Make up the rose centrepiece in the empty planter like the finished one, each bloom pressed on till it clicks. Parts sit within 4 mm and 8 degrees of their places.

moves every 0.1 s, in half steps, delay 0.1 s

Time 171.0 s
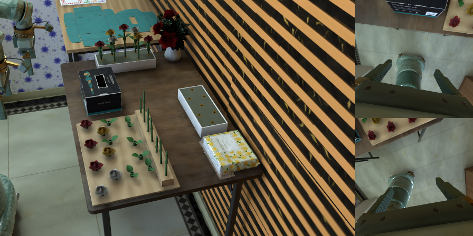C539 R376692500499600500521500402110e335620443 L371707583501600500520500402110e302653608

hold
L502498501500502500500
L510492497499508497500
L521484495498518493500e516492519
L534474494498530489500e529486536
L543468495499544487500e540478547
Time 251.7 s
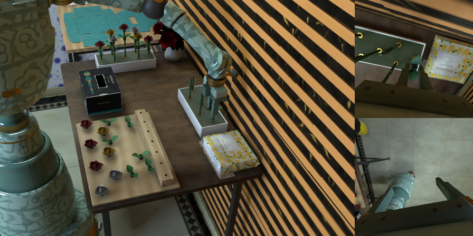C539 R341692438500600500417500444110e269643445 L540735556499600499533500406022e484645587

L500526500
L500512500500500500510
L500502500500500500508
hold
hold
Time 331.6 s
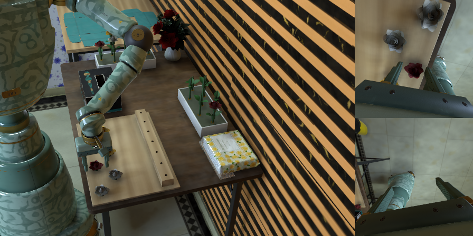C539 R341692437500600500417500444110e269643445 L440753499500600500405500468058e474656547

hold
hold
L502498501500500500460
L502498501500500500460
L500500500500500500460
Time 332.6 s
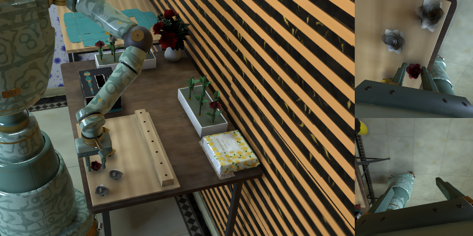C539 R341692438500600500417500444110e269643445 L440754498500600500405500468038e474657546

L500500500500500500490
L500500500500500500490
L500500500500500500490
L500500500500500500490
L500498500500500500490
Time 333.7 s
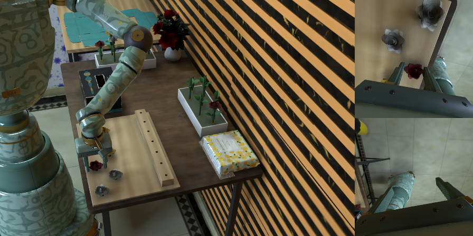C539 R341692438500600500417500444110e269643445 L440754498500600501405500469048e474657546

L522450527
L542450554
L554454572
L559456577e536454588
L562458579e529454594
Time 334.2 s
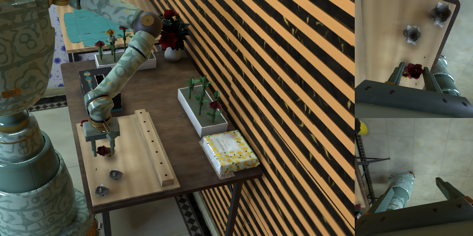C539 R341692438500600500417500444110e269643445 L447742508500600500405500469048e481648559

L562460581
L561464582
L564464581500498500500
L564464579
L564466581
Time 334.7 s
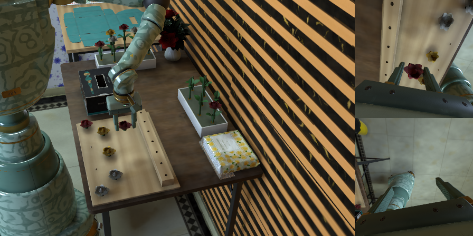C539 R341692438500600500417500444110e269643445 L464732529500600500405500468048e486637587

L562468581
L564468581
L564470581
L565472582
L565472582
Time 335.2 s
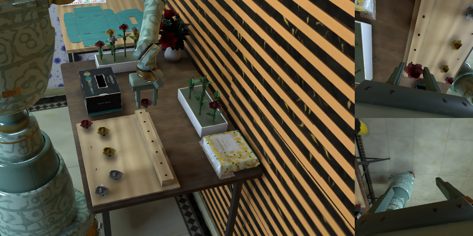C539 R341692438500600500417500444110e269643445 L481723551500600500405500468048e478631614

L566472580
L565476582e459496557
L565478582500498500500e461502547
L565480582e466502541
L565482584e474500529
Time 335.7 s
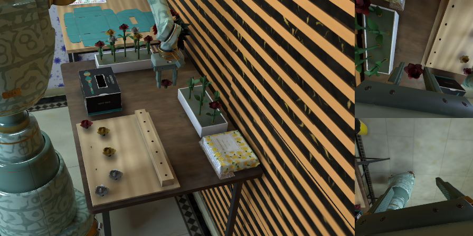C539 R341692438500600500417500444110e269643445 L499716574500600500405499467048e467629631

L567486585e479500522
L567490585e487502512
L567496585501500498500e496504505
L564500579e505504498
L552506566e509502493
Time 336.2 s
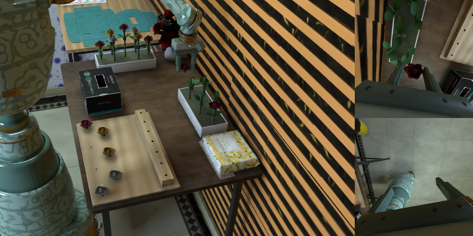C539 R341692438500600500417500444110e269643445 L517713597499600500406499467048e462630636

L539508549e510502491
L523506525e507502492
Le501500496
hold
hold
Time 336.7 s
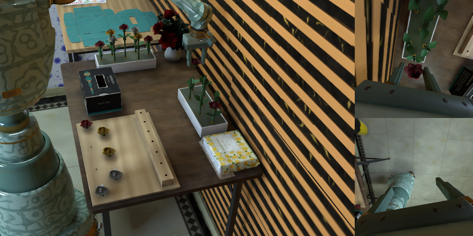C539 R341692438500600500417500444110e269643445 L525714608500600500406500467048e464630634

L494524504
L491550507500498500500
L494554504
L499546502
L500534500
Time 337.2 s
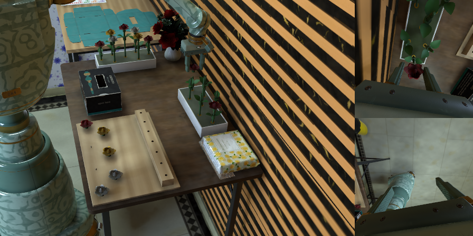C539 R341692438500600500417500444110e269643445 L524722608500600500406500466048e466631632

L499520502
L499508502
hold
hold
hold
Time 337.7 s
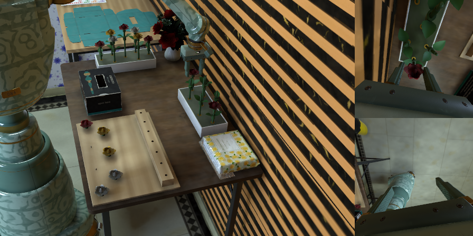C539 R341692438500600500417500444110e269643445 L524727608500600500406500466048e468631629

L499498502
L499490502
L499492502
L499498504
L499506504
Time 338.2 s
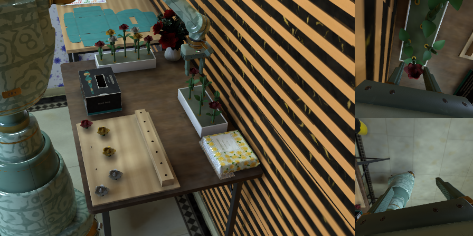C539 R341692438500600500417500444110e269643445 L524726609500600500406500467048e467631630

L499510502
L500508500
L500502500
hold
hold
L500500500
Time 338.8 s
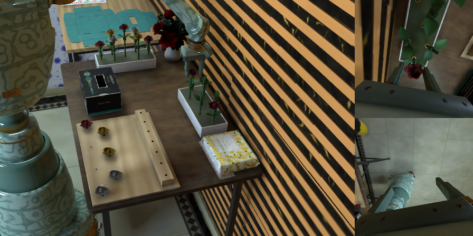C539 R341692438500600500417500444110e269643445 L524728609500600500406500467048e468631629

L501504498e507494494
L501508498e511492487
L500514500
L499514502
L499516502
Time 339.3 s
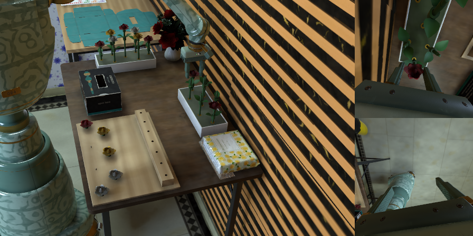C539 R341692437500600500417500444110e270642445 L524729609500600500406500467048e470630627

L499518502
hold
hold
L499510504
L499504504
L499502502
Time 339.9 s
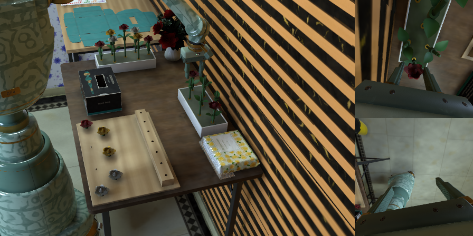C539 R341692437500600500417500444110e269643445 L524729609500600500406500466048e470630627

L499502502500500500510
hold
hold
hold
hold
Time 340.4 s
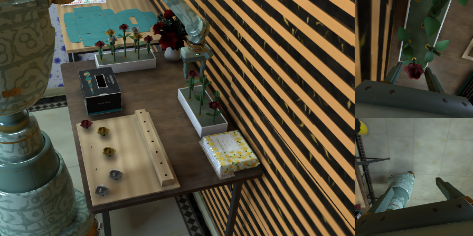C539 R341692438500600500417500444110e269642445 L524730609500600499406500466058e470630627

hold
hold
L500488500
L500476500
L498462499
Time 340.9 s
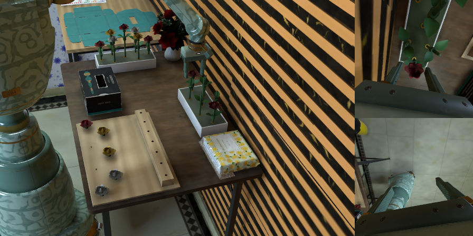C539 R341692438500600500417500444110e269642445 L524728609500600500406500466058e469630628

L495454496
L487450478500494500500
L474452456500486500500
L459466432502480501500
L450482415501478503500
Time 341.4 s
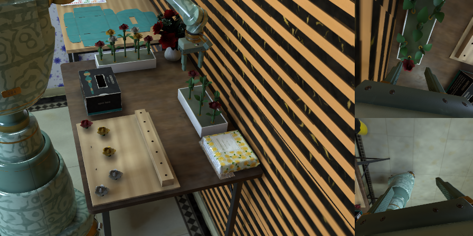C539 R341692438500600500417500444110e269642445 L520716602501600500408501460058e464628634

L445496407499476502500
L446506405499476502500
L445512407500476500500
L445516407500476500500
L445520407499476502500
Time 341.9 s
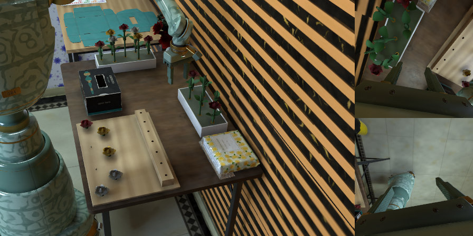C539 R341692438500600500417500444110e270642445 L508716580501600501418501443058e468626630

L445522407499478502500
L446524410500478500500
L446524410498476499500
L446524410497476501500
L446526410499476502500
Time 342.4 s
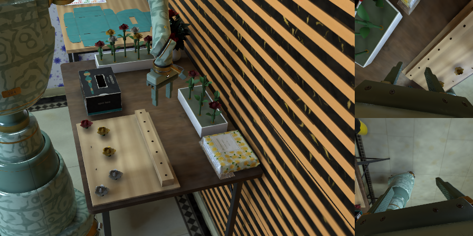C539 R341692438500600500417500444110e270642445 L492723552500600500434500425058e477631616

L448528410500476500500e530526413
L449528408500476500500e526522407
L448528410500476500500e519526403
L447530412500478500500e512528404
L448530410498478499500
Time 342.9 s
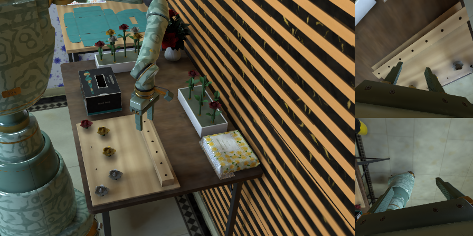C539 R341692437500600500417500444110e270642445 L479730530500600501450500414058e485638592

L448530410498476499500
L447532412500476500500
L447532412500478500500
L450532411498478499500
L450530415498478499500
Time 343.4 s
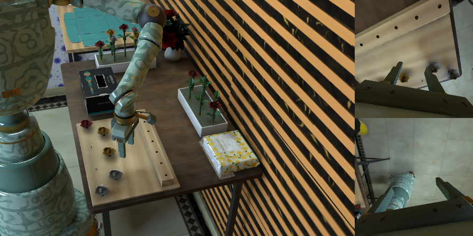C539 R341692438500600500417500444110e270643445 L465738506500600501469501405058e483647565

L458526429498482499500
L470518448498486499500
L484510475
hold
L502498501500500500500
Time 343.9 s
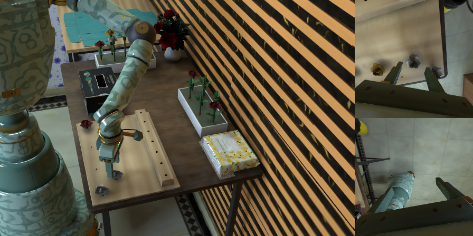C539 R341692437500600500417500444110e270643445 L456745489500600500484500401058e476653549

L502498501
hold
L500502500
L501514503
L501526503
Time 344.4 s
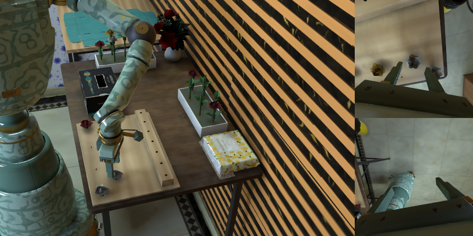C539 R341692437500600500417500444110e269643445 L456745489500600500484500401058e476653549

L501534503
L500534500
L500526500
L499516502
L499508502
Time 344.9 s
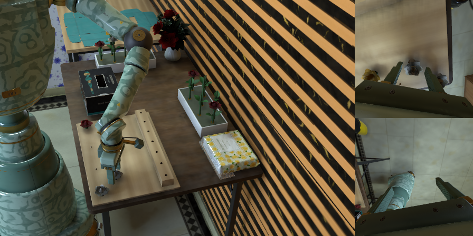C539 R341692437500600500417500444110e269643445 L456753489500600500484500401058e473658548

hold
L500500500
L500500500500500500460
L500500500500500500460
L500500500500500500460
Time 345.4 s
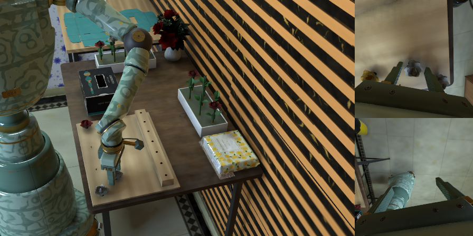C539 R341692437500600500417500444110e269643445 L456754489500600500484500401057e473659547

L500498500498500499490
L500498500498500499490
L500500500500500500490
L500500500500500500490
L500500500500500500490
